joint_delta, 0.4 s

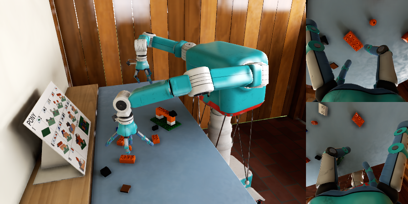R joints 86 79 -62 125 104 -93 -123, 385 -277 183, 1 0 -100, -99 -15 -1, 45, tips 0 -29 123, 96 0 109, 0 29 123, -96 0 109. L joints 102 32 -108 49 -59 74 -86, 626 192 78, -1 0 -100, -43 -90 1, 46, tips 0 30 123, 96 0 109, 0 -29 123, -96 0 109. Torso joints 304. Base. Camera 796 959 651, -32 -84 -43, -92 38 -5

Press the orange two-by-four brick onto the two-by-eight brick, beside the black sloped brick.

R474585519453517484402500t500500500i500500500m500499500r500500500 L472451511410496509423501i499500501m500501500r500500500 B500500500
